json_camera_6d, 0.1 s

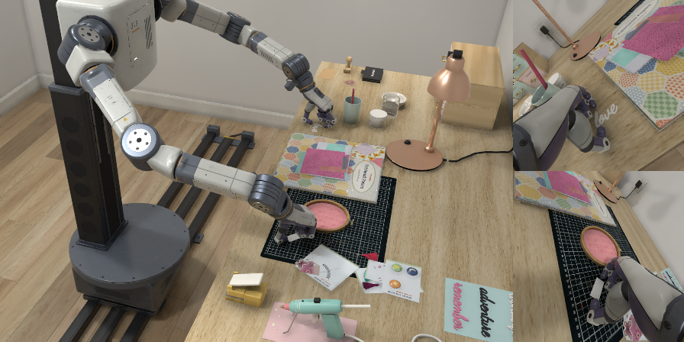R 100 176 1484, -3 82 57, 87 -26 42, 28, tips 16 17 107, 16 77 107, 6 44 74, -10 40 66, -21 39 60. L 213 -151 1963, -4 84 54, -91 -25 32, 25, tips 16 -19 106, 17 -74 107, 6 -44 74, -10 -40 66, -21 -39 60. Base. Camera 990, 3 -82 -57
{"right": {"position": [0.100, 0.176, 1.484], "rotation": [-0.494, -0.508, 0.706, 0.869, -0.262, 0.420], "gripper": 0.028, "thumb": [0.016, 0.017, 0.107], "index": [0.016, 0.077, 0.107], "middle": [0.006, 0.044, 0.074], "ring": [-0.010, 0.040, 0.066], "little": [-0.021, 0.039, 0.060]}, "left": {"position": [0.213, -0.151, 1.963], "rotation": [-0.402, 0.476, -0.782, -0.915, -0.249, 0.319], "gripper": 0.025, "thumb": [0.016, -0.019, 0.106], "index": [0.017, -0.074, 0.107], "middle": [0.006, -0.044, 0.074], "ring": [-0.010, -0.040, 0.066], "little": [-0.021, -0.039, 0.060]}, "base": [0.000, 0.000, 0.000]}

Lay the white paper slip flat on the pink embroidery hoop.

{"right": {"position": [0.099, 0.179, 1.486], "rotation": [-0.494, -0.509, 0.705, 0.869, -0.259, 0.422], "gripper": 0.012, "thumb": [0.017, 0.029, 0.107], "index": [0.017, 0.065, 0.108], "middle": [0.006, 0.044, 0.074], "ring": [-0.010, 0.040, 0.066], "little": [-0.021, 0.039, 0.059]}, "left": {"position": [0.213, -0.150, 1.966], "rotation": [-0.400, 0.478, -0.782, -0.915, -0.252, 0.314], "gripper": 0.022, "thumb": [0.016, -0.022, 0.106], "index": [0.017, -0.072, 0.108], "middle": [0.006, -0.044, 0.072], "ring": [-0.010, -0.040, 0.064], "little": [-0.021, -0.039, 0.058]}, "base": [0.000, 0.000, 0.000]}
